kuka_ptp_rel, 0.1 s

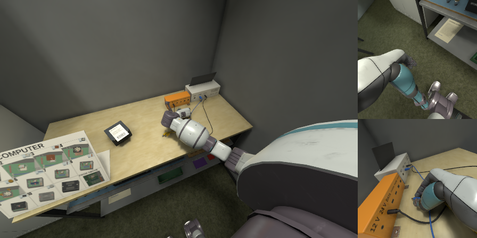R joints 32 26 -26 95 -29 -96 148, 714 -407 819, 70 -29 -65, -38 -92 0, 0, tips 20 46 153, 24 72 156, 9 56 79. L joints -36 14 -1 132 -1 -75 77, 137 238 651, -18 -44 -88, -40 -79 47, 119, tips 21 14 152, 30 -130 154, 6 -130 154. Torso joints 524. Base. Head -31 49. Camera 148 -39 1496, 56 -33 -75, -51 -86 0

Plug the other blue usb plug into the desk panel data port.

R: GRIP(1.8)
R: SET_thumb({thumb_x -0.7, thumb_y -3.1, thumb_z 0.0})
R: SET_index({index_x -0.1, index_y 2.9, index_z 0.1})
